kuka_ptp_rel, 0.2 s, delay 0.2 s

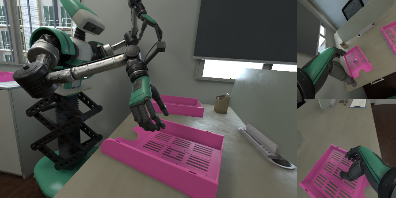R joints 58 52 -29 89 25 -91 125, 654 -457 136, 62 10 -78, -13 -96 -23, 52, tips 15 13 124, 21 80 125, 4 80 125, -13 81 122, -27 83 109. L joints 132 25 -73 90 82 -103 63, 511 31 428, 0 0 -100, -100 0 0, 96, tips 15 12 123, 21 -106 124, 4 -106 125, -13 -107 122, -28 -104 102. Torso joints 166. Camera 671 -852 287, -15 96 -24, 98 17 7

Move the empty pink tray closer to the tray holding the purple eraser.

R: PTP_REL {A1 -1.50, A2 1.21, A3 1.36, A4 -3.07, A5 0.71, A6 3.11, A7 -1.33}
R: GRIP(51.7)
L: PTP_REL {A1 -0.01, A2 -0.06, A3 -0.03, A4 -0.07, A5 -0.02, A6 0.02, A7 -0.02}
